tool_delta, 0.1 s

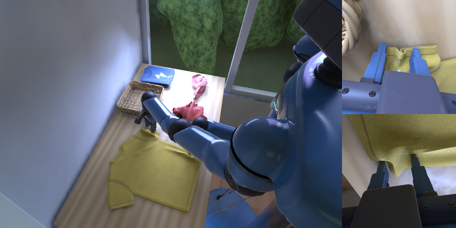R 152 1018 635, 0 100 0, -95 0 30, 40. L -84 1017 794, 0 100 0, 64 0 -77, 40. Base. Camera 1036, 2 75 66, 100 -3 0

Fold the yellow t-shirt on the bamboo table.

R501499491500500500500 L501500491500500500500 B500500500
